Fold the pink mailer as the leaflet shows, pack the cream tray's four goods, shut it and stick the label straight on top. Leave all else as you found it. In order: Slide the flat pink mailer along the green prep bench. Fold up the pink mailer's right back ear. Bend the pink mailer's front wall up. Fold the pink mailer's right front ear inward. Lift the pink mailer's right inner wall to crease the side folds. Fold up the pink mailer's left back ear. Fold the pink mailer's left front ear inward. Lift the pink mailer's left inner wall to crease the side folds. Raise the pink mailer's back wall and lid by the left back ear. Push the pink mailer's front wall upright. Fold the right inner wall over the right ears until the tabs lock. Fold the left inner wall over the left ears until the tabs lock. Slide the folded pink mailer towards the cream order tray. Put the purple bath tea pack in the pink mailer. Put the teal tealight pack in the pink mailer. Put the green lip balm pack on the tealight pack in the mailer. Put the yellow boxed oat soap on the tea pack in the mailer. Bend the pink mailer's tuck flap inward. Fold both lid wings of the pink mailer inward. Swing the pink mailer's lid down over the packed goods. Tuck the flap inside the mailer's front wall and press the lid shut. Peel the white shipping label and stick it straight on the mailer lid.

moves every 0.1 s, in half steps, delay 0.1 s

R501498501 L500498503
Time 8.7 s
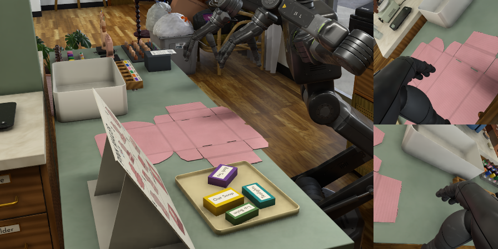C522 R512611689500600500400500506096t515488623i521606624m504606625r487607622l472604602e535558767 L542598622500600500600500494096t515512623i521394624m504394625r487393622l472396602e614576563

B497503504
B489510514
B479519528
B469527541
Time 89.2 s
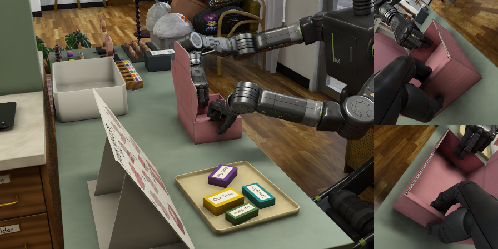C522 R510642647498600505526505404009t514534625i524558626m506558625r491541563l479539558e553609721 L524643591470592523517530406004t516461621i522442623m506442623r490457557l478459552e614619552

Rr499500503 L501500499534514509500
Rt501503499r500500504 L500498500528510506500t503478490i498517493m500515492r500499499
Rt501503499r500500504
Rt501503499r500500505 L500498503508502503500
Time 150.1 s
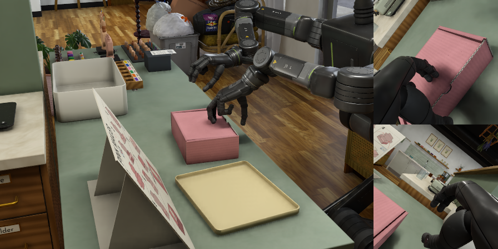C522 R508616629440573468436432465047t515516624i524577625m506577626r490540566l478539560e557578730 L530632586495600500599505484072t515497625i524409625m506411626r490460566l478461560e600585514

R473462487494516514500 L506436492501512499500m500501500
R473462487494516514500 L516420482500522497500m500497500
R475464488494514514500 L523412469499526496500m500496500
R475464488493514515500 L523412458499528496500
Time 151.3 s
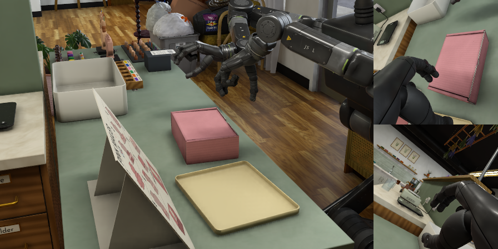C522 R496602624422558476445418483047t515516624i524577625m506577626r490540566l478539560e550575717 L535602558500600500584500445073t515497625i524409625m506410625r490460566l478461560e617577504

hold
hold
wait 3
B500498499
B500493497
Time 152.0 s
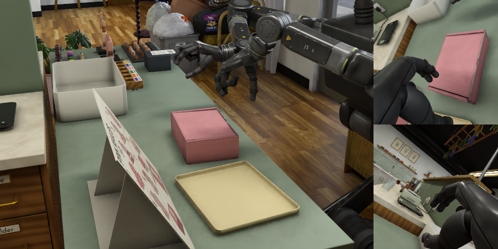C522 R496602625422558476445418483047t515516624i524577625m506577626r490540566l478539560e550575718 L535602558500600500584500445073t515497625i524409625m506410625r490460566l478461560e616577504

R501498504 B499485494
B498476491
B498468487
B498461484
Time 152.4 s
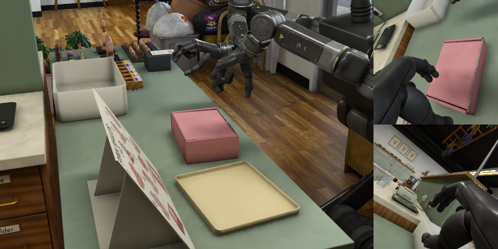C522 R494602635421558478444418484047t515516624i524577625m506577626r490540566l478539560e550575725 L531602568500600500583500444073t515497625i524409625m506410625r490460566l478461560e613577510

B497455482
B497450480
B497445478
B496440476
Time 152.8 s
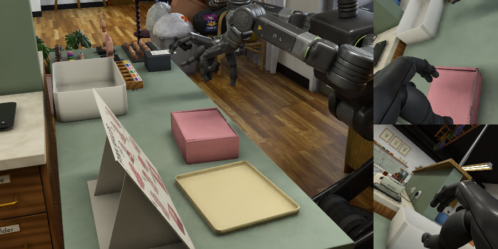C522 R489602669420558484443418488047t515516624i524577625m506577626r490540566l478539560e552575758 L522602600500600500579500438073t515497625i524409625m506410625r490460566l478461560e598577539

B495437474
B495434473
B495432472
B496432473
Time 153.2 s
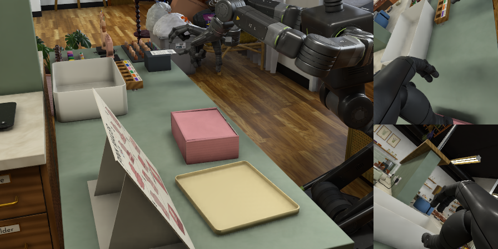C522 R487602706419558489443418492047t515516624i524577625m506577626r490540566l478539560e555575784 L515602634500600500574500433073t515497625i524409625m506410625r490460566l478461560e588577563

B496433473
B495434474
B495437475
B496441476
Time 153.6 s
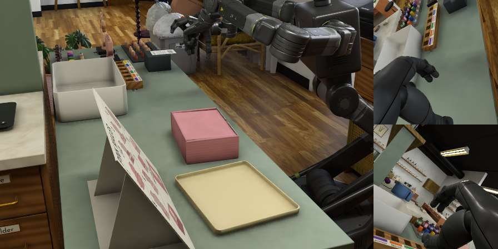C522 R488602754418558497442418498047t515516624i524577625m506577626r490540566l478539560e564575830 L509602680500600500567500426073t515497625i524409625m506410625r490460566l478461560e574577607

R503496497501500501500 B497445477
B497449479
B497455482
B497461484
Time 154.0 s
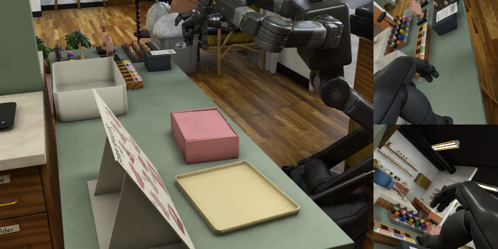C522 R490602784418557501443418501047t515516624i524577625m506577626r490540566l478539560e570575852 L507602709500600500563500422073t515497625i524409625m506410625r490460566l478461560e569577628

B498467487
B499475490
B499483493
B500492497
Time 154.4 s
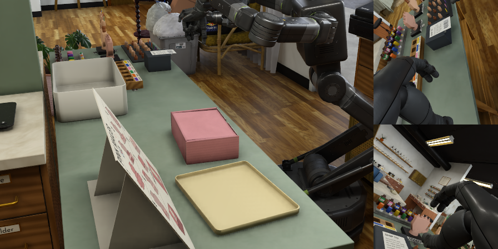C522 R493602803418557505443418503047t515516624i524577625m506577626r490540566l478539560e576575870 L507602727500600500560500420073t515497625i524409625m506410625r490460566l478461560e565577646

hold
hold
hold
hold
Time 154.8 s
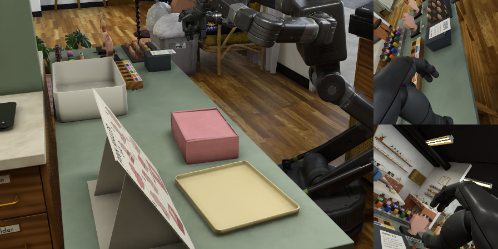C522 R493602803418557505443418503047t515516624i524577625m506577626r490540566l478539560e576575872 L507602727500600500560500420073t515497625i524409625m506410625r490460566l478461560e565577649

L503496503500500500500
hold
hold
hold
R511496517500488508500t500498500i500502500m500502499
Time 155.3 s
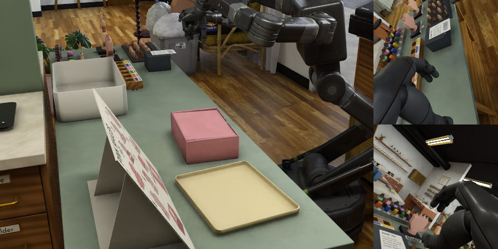C522 R493602804418557505443418503047t515516624i524577625m506577626r490540566l478539560e576575872 L507602728500600500560500420073t515497625i524409625m506410625r490460566l478461560e565577649

R521494536498476516500
R522496546497472520500m500502500
R516498537497472520500
R510500524497472520500
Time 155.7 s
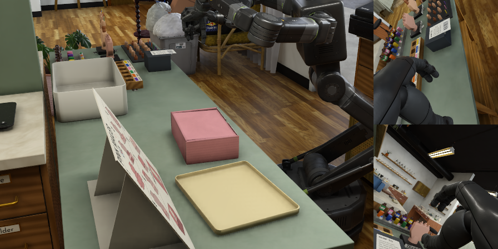C522 R496601810413548491452412496050t515514624i524579625m506579625r490540566l478539560e589581883 L507602728500600500560500420073t515497625i524409625m506410625r490460566l478461560e565577649

R503504514498472518500
R493520504500482511500e508518506
R480540497e480512491
R462564487e454522475
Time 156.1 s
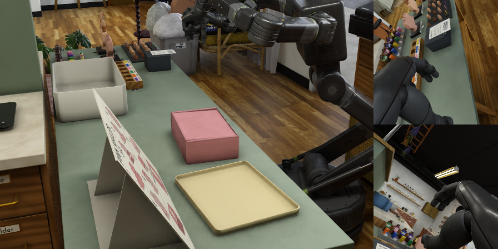C522 R496604812411539477462408490051t515514624i524579625m506580625r490540566l478539560e592586885 L507602728500600500560500420073t515497625i524409625m506410625r490460566l478461560e565577649

R452580485e445536467
R469556488
R490520496
hold
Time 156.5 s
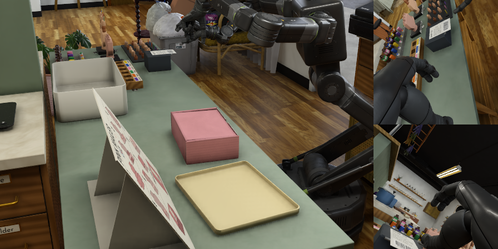C522 R488617809411539477462408490051t515514624i524579625m506580625r490540566l478539560e585591881 L506602728500600500560500420073t515497625i524409625m506410625r490460566l478461560e565577649

hold
hold
R500524500t500505500i500495500m500495500
R500552500
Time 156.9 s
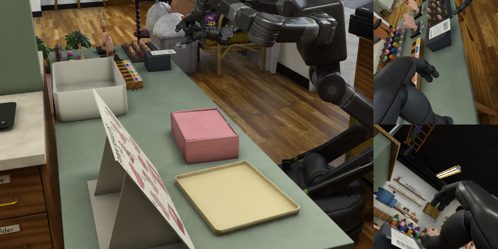C522 R488617810411539477462408490050t515514624i524579625m506580625r490540566l478539560e585592880 L507602728500600500560500420073t515497625i524409625m506410625r490460566l478461560e565577649

R496568499t500505500i500495500m500495500e480532483
R492562497t500504500i500496500m500495500e478528480
R490550496t500504500i500496500m500495500e479524481
R490536496t500504500i500496500m500495500e483520483
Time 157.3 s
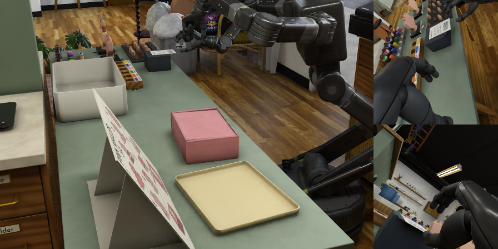C522 R487629809411539477462408490039t515519624i524573625m506574625r490540566l478539560e582597878 L507602728500600500560500420073t515497625i524409625m506410625r490460566l478461560e565577649

R485516496t500504500i500496500m500495500
R480504494t500504500i500496500m500495500
R476498493t500504500i500496500m500495500
R473496493t500504500i500496500m500495500
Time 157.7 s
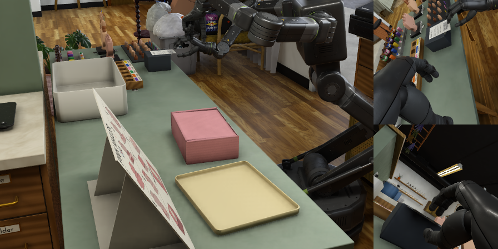C522 R483634808411539477462408490029t515524624i524568625m506567625r490540566l478539560e579600875 L507602728500600500560500420073t515497625i524409625m506410625r490460566l478461560e565577649

R485496496t500504500i500496500m500495500
R496494499t500505500i500496500m500495500
R503492500t500505500i500496500m500495500
R504492501t500505500i500496500m500495500
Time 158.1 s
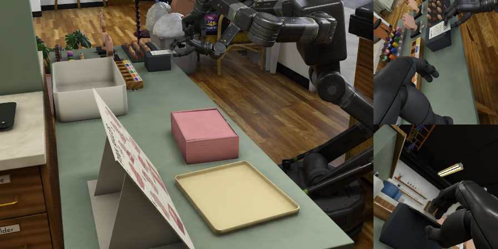C522 R479634807411539477462408490018t515529624i524563625m506561626r490540566l478539560e577600873 L507602728500600500560500420073t515497625i524409625m506410625r490460566l478461560e565577649

Rt500505500i500496500m500494500
R503496500t500505500i500496500m500494500
R506494500t500505500i500496500m500494500
Rt500505500i500496500
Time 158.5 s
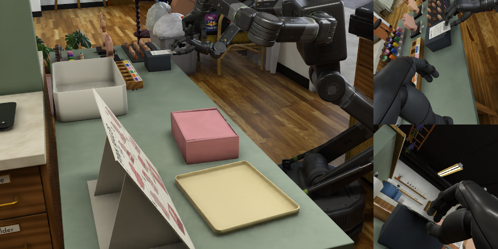C522 R480633807411539477462408490006t515535625i524558625m506554626r490540566l478539560e577600873 L507602728500600500560500420073t515497625i524409625m506410625r490460566l478461560e565577649

R507492502i500495500m500499499
R510490502t500500499i499495500
R514484503t500503499i499499500m500497499
R521478505t500509497i499499499m500494498r500500499l501501499
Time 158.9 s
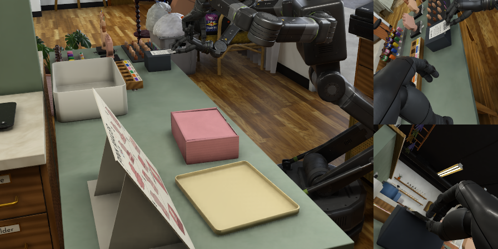C522 R481632808411539477462408490000t515537625i524552625m506552626r490540566l478539560e578599874 L507602728500600500560500420073t515497625i524409625m506410625r490460566l478461560e565577648

R527468507t501514496i499497498m499493497r500500497l501500497e517480517
R530460507t501515495i499494497m499492496l501500497e520474520
R534448509r500500497l501500497e528472526
R539436509r500500497l501501497e538470530
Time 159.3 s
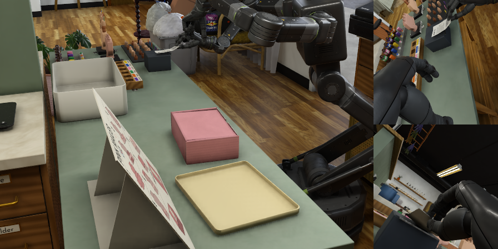C522 R485626809411539477462408490000t515540624i524553625m506551626r490540564l479539557e581595878 L507602728500600500560500420073t515497625i524409625m506410625r490460566l478461560e565577648

R542422509r500500497e543468530
R544412511r500500497l500500498e546462530
R539414509r500500497l500500498e543466525
R530420505499502499500e535470519
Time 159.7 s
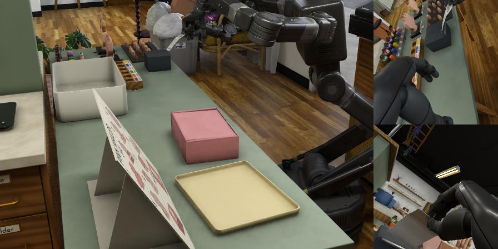C522 R494611811411539477462408490000t515541624i524553625m506550626r490540560l479540554e590589884 L507602728500600500560500420073t515497625i524409625m506410625r490460566l478461560e565577649

R514444497499510493500e507470502
R503478489500520486500r500501498l500501498
R493496476502526482500
R488500467503530480500
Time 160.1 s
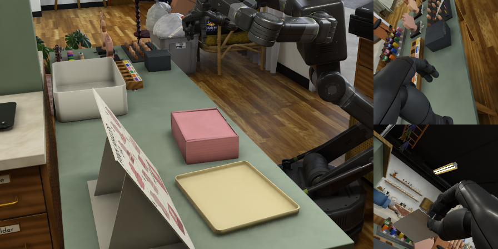C522 R497600811411543483457410494000t515541624i524553625m506550626r490540558l479540552e593582885 L507602728500600500560500420073t515497625i524409625m506410625r490460566l478461560e565577649

R478502457503530480500m499492495r499501499l500501499
R472506454505528482500e419470428
R481504469503516489500e448478450
Rm499492496r500502499
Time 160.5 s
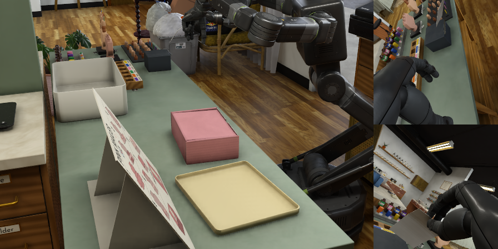C522 R492602803418557504443418502000t515541624i524553625m507550625r490542556l478542551e576576871 L507602728500600500560500420073t515497625i524409625m506410625r490460566l478461560e565577649

R501498501499502499500
hold
hold
hold
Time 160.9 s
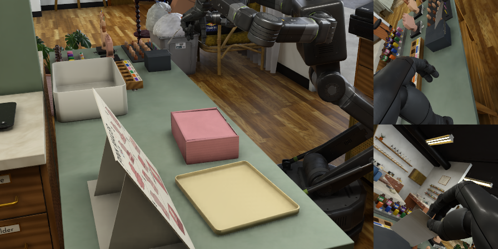C522 R492602803418558505442418504000t516540624i524553625m507550625r490543556l478542550e575575871 L507602728500600500560500420073t515497625i524409625m506410625r490460566l478461560e565577649

hold
hold
B500504501
B500510503
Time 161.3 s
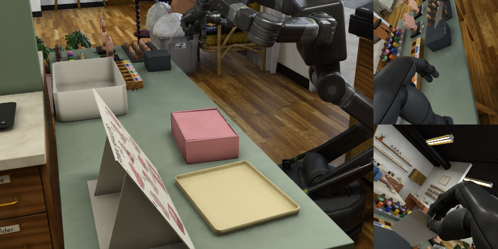C522 R492602803418558505442418503000t516540624i524553625m507550625r490543556l478542550e575575871 L507602728500600500560500420073t515497625i524409625m506410625r490460566l478461560e565577649

B500518505
B499525507
B499532509
B499538511
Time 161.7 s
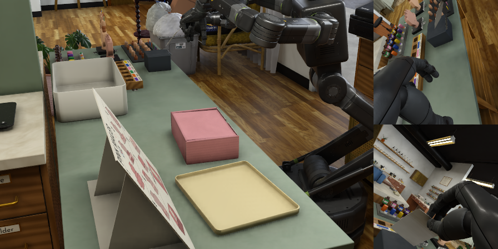C522 R491602791418558503442418503000t516540624i524553625m507550625r490543556l478542550e572575858 L507602717500600500561500421073t515497625i524409625m506410625r490460566l478461560e567577636

B499543513
B499549514
B498554515
B498558517
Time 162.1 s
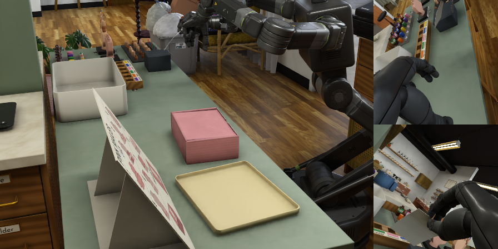C522 R489602769418558500442418501000t516540624i524553625m507550625r490543556l478542550e569575841 L508602695500600500564500423073t515497625i524409625m506410625r490460566l478461560e570577619

B498561518
B498564519
Rt502513496i498495498m499491495 B498565519
B498567519
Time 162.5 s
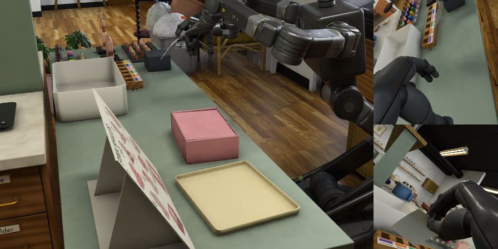C522 R489602733418558496442418497000t516540624i524553625m507550625r490543556l478542550e564575810 L511602660500600500568500427073t515497625i524409625m506410625r490460566l478461560e578577588

B498567519
B498567519
B497566519
B497564519
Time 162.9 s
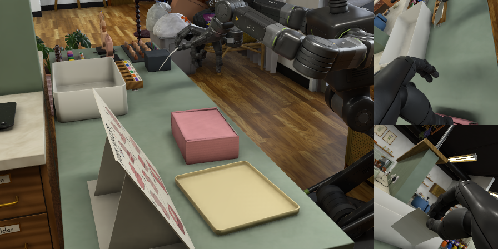C522 R490602694419558491443418494000t516541624i523553625m508550625r490543556l478542550e561575775 L517602623500600500572500431073t515497625i524409625m506410625r490460566l478461560e588577554

B498562518
B499559517
B499554515
B498550515
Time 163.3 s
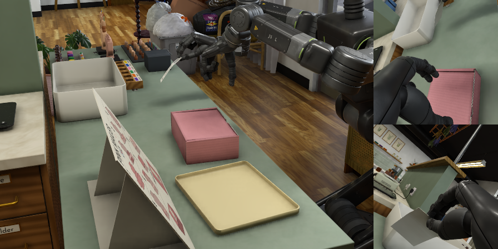C522 R494602654419558486443418490000t516541624i523553625m508550625r490543556l478542550e559575736 L525602584500600500576500436073t515497625i524409625m506410625r490460566l478461560e601577517

B498544513
B499539511
Rt500513495i500495498m497490494 B500532509
B500525508
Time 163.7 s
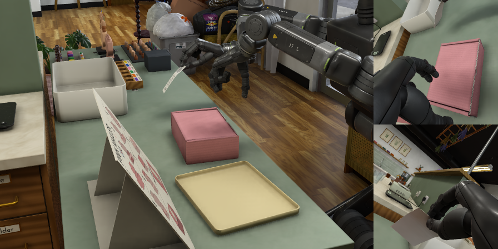C522 R498602629420558483444418488000t516541624i523553625m508550625r490543556l478542550e560575716 L532602561500600500579501438073t515497625i524409625m506410625r490460566l478461560e609577499

B499519506
B499512503
hold
hold
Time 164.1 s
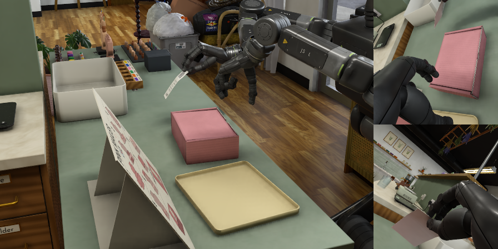C522 R499602620420558482444418487000t516541624i524553625m506550625r490543556l478542550e560575709 L534602552500600500580500440073t515497625i524409625m506410625r490460566l478461560e612577493

hold
hold
hold
hold
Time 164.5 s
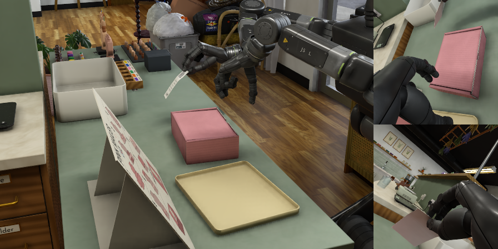C522 R499602621420558482444418487000t516541624i524553625m506550625r490543556l478542550e560575710 L534602553500600500580500440073t515497625i524409625m506410625r490460566l478461560e612577493

hold
hold
hold
R526514464498500507500 L473516521501514501500t500495500i500506500m500505500
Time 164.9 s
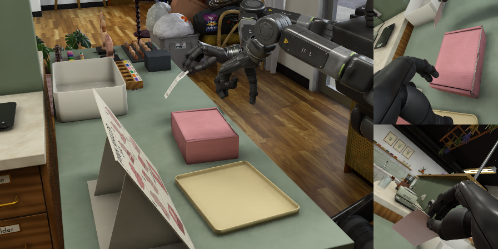C522 R499602621420558482444418487000t516541624i524553625m506550625r490543556l478542550e560575709 L534602553500600500580500440073t515497625i524409625m506410625r490460566l478461560e612577493

R551528429496500515500e459528420 L444536540503528503500t500490500i500512500m500511500
R561540408495500518500e451538395 L429548550503536503500t500489500i500512500m500512500
R559538409497500520500e459542386 L430544548503534503500t500489500i500512500m500512500
R564538410497500520500e468548381 L433544551504534504500t500490500i500510500m500511500
